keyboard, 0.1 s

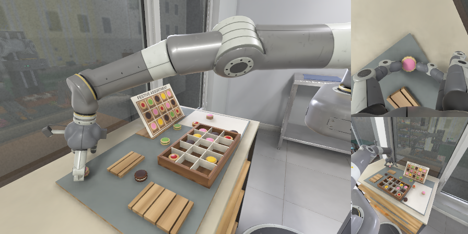R -317 383 444, -25 96 -9, -35 0 94, 32, tips 0 -30 158, 30 112 168, 0 25 160, -30 113 166. Base. Camera 414, 0 41 91, 100 1 0

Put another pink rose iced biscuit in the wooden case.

> d3 r12 q1 x15 thumb 0 -1 1 middle 0 1 0 ring 0 2 -1
